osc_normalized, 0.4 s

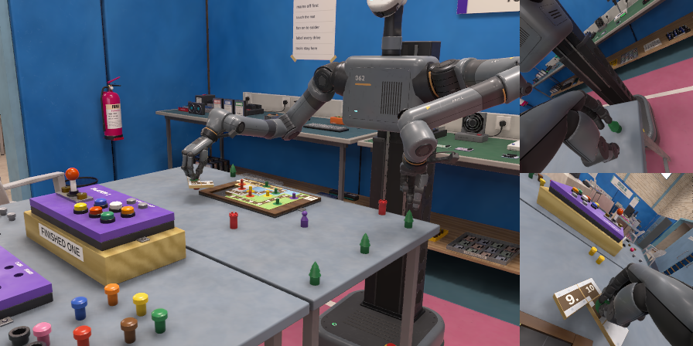R 509 -483 83, 9 -1 -100, 97 -21 9, 0, tips 16 41 123, 24 58 125, 6 54 123, -14 42 56. L 346 241 94, 0 -1 -100, 88 47 0, 34, tips 17 -21 123, 26 -72 125, 6 -72 125, -13 -40 66. Base. Camera 1618 741 511, -74 -62 -25, -64 77 0

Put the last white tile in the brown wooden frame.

[-0.205, 0.052, -0.001, -0.015, -0.019, -0.466, 1.00, 0.000, 0.000, 0.000, 0.000, 0.000, 0.000, 0.000, 0.000, 0.000, 0.000, 0.000, 0.000, -0.203, -0.131, -0.152, 0.000, 0.004, -0.190, 0.27, 0.000, 0.000, 0.000, 0.000, 0.000, 0.000, 0.000, 0.000, 0.000, 0.000, 0.000, 0.000, 0.000, 0.000, 0.000]
